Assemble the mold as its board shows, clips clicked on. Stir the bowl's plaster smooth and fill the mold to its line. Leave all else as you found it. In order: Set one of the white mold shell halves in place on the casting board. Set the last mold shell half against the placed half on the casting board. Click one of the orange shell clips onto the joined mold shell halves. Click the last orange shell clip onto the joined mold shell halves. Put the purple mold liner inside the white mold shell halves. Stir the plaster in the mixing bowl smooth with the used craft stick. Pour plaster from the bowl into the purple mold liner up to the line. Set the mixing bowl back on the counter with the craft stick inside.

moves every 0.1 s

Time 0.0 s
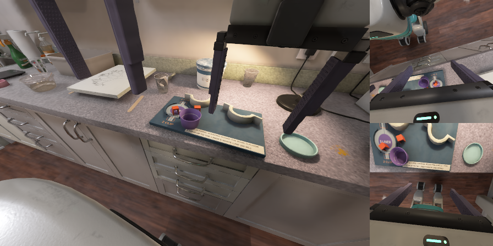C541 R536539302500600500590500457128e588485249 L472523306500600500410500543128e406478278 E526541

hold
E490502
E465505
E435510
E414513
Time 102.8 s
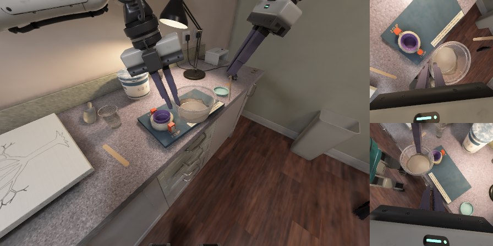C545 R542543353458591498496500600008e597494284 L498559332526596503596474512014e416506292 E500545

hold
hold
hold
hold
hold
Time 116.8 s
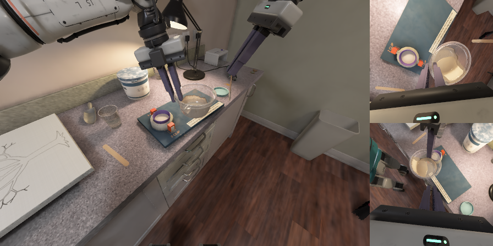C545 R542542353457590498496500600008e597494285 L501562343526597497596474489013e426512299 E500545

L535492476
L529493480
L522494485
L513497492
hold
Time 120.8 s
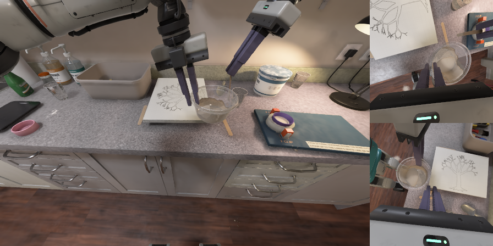C545 R542543353458591498496500600008e599494283 L513559335526596497596474489013e434509302 E500545

B484499568
B484499563
B486499557
B488499550
R501500500 L501500500 B489499544
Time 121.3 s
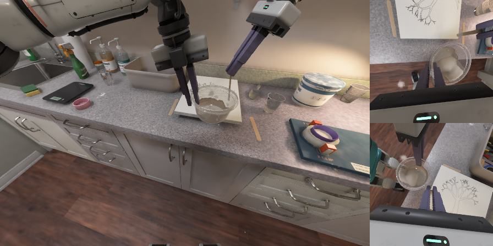C545 R542542353458591498496500600008e598494284 L513559335526596497596474489013e433509301 E500545

B491500537
B493500529
R501500500 B495500521
B497500512
R502500500 L502500500 B500500506
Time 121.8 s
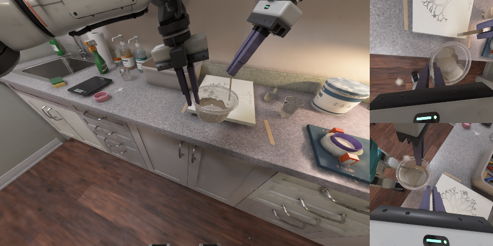C545 R542542353457590498496500600008e597494285 L513559335526596497596474489013e432509300 E500545

B508500510
B519500524
R498501502 L498500502499500500500 B532501540
R497502503 B542502554
B549503563
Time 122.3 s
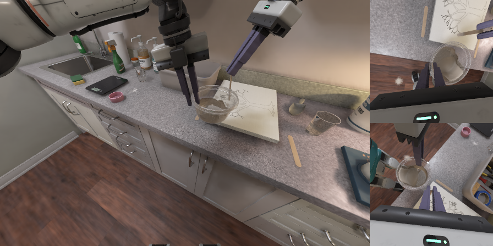C545 R542542353457590498496500600008e599494280 L513559335526597497596474489013e434509298 E500545

L499501501 B553504568
L499500500 B554504569
R498500500 B551503565
B545502558
B536502547
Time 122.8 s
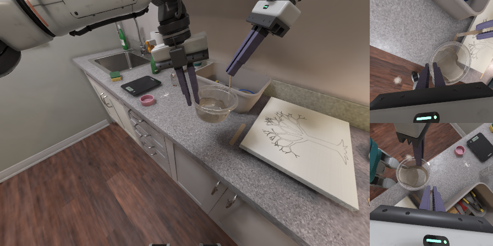C545 R541543353458591498496501600008e598494281 L513559335526597496596474489013e434509298 E500545

R502498498 B525501533
L501499498 B513500517
hold
R502499498 L503499498
hold
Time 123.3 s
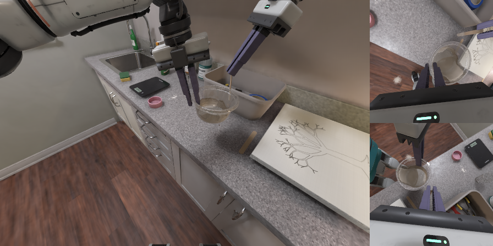C545 R542542353457590499496500600008e597494285 L513559335526597497596474489013e433509300 E500545

hold
L499500501
hold
hold
hold
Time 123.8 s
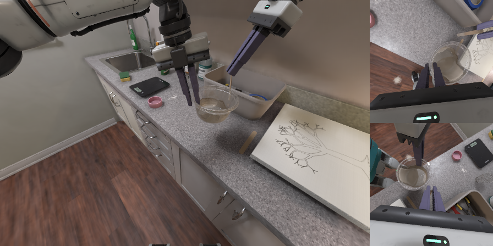C545 R542542353457590498496500600008e597494285 L513559335526597497596474489013e433509299 E500545

hold
hold
hold
L500500501
L500505506
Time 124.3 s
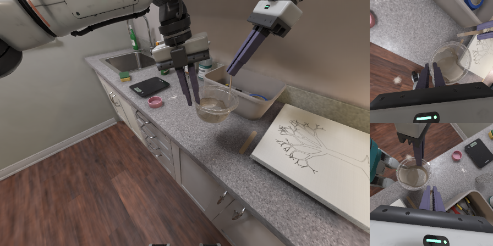C545 R542542353457590498496500600008e597494285 L513560336526597497596474489013e433509300 E500545

L500511511
L499517517
L499521521
L499523522
L499524522
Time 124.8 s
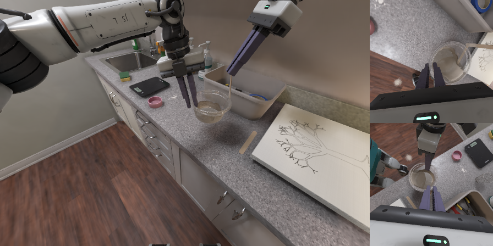C545 R542542353457590498496500600008e597494285 L513570346526597496596474489013e437515302 E500545

L499524519
L500525514501499500500
L500525507
R500501499500501501500 L500525503
R498505497500503505500 L500525501
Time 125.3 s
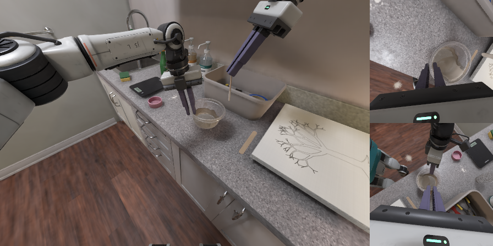C545 R542543353456590499498500600008e598494284 L513584351525597497596474490013e439522304 E500545

R495510494501507511500 L500524500
R493515491502510516500 L500519500
R492517489502512519500 L500514499
R492515490501511518500 L500509499
R494511493500508514500 L500505500500500499520
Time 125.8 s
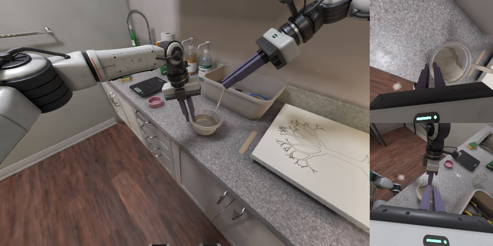C545 R538551348433573512517499599008e617502274 L513593351526597497596474490013e438527305 E500545

R497506496500504507500 L500502500
R499502499500502502500 L500501500
R500500500
hold
hold
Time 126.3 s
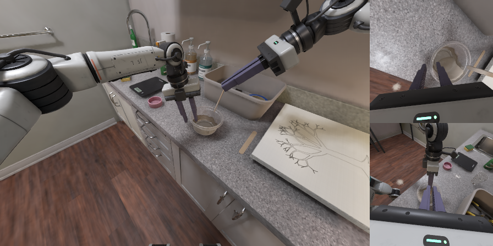C545 R537552347430570514520500598008e621504272 L513593351526596497596474490033e437527305 E500545

hold
hold
R501509500 L498492500
R502518499 L496483500
R504527499 L493475501
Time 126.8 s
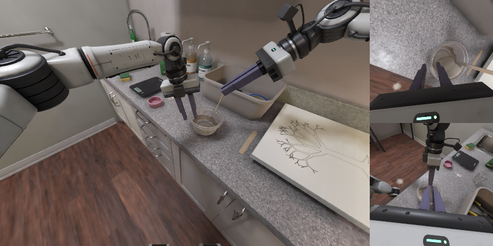C545 R538557347430570514519500598008e622506272 L512589351526596497596474490033e437526305 E500545

R505532499 L490471500
R505534499 L483471498
R504531500 L477473493500500501536
R503524500 L467478488
R502517499 L460482485
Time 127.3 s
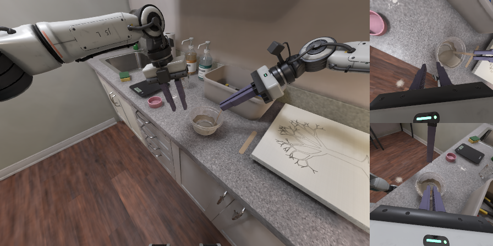C545 R540573347430570514519500598008e624513273 L499574348526597498596474490033e427518301 E500545

R501511499 L457484484
R501507500500500500514 L458486483
R501504500 L465488485499501500500
L474492489
L486496494e490496493
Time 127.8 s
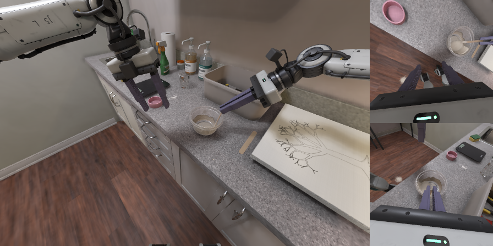C545 R541576347430570514519500598016e625514273 L480568340526597497596474489069e408517293 E500545

hold
hold
hold
L500500500
hold
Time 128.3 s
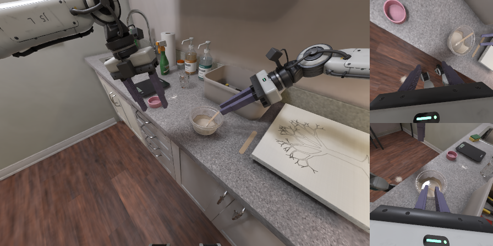C545 R541575347430570514519500598022e625514273 L480568340526597497596474489069e407515293 E500545

hold
hold
hold
hold
hold
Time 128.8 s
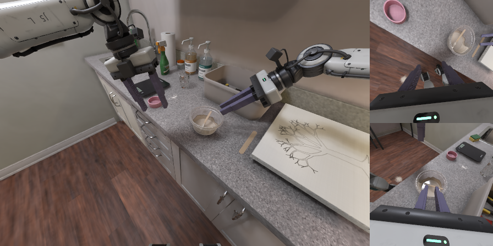C545 R541575347430570514519500598022e625514273 L480568340526597497596474489069e407515293 E500545

hold
R503495500
R507489499
R510483498
R513479497
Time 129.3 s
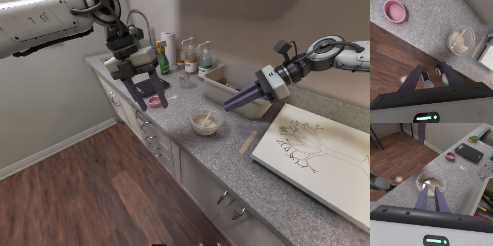C545 R544570346430570514519500598022e626513271 L480568340526597497596474489069e407515293 E500545

R516476496
R519476493500500500540
R524475489500500500540
R527475487500499500540
R524479488500499500537e511507485
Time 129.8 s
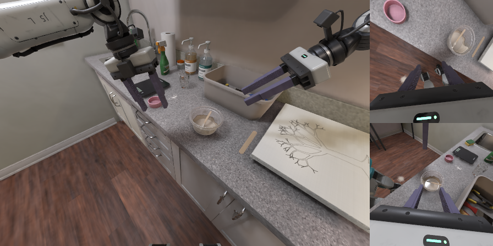C545 R556556341430570514519500598065e631512263 L480568340526597497596474489069e407515293 E500545

R519485491
R511493495
hold
hold
hold
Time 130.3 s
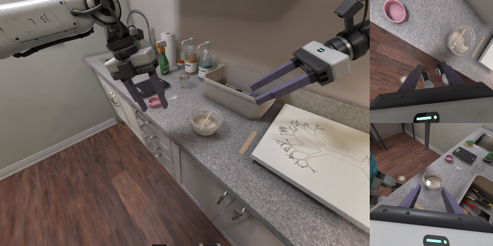C545 R560554339430570514519500598070e633514260 L480568340526597497596474489069e407516293 E500545

hold
hold
hold
hold
hold
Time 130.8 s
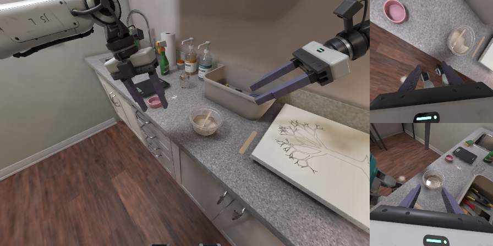C545 R560554339430570514519500598070e633514260 L480568340526597497596474489069e407516293 E500545

hold
hold
hold
hold
hold
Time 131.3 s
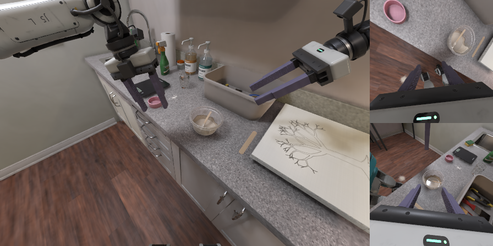C545 R560554339430570514519500598070e633514260 L480568340526597497596474489069e407515293 E500545

hold
hold
hold
hold
hold
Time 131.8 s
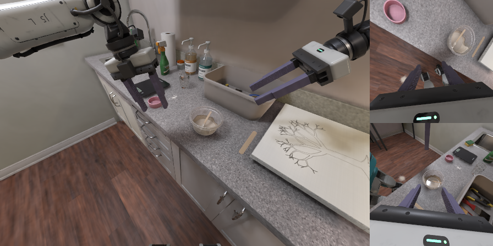C545 R560554339430570514519500598070e633514260 L480568340526597497596474489069e407515293 E500545

done
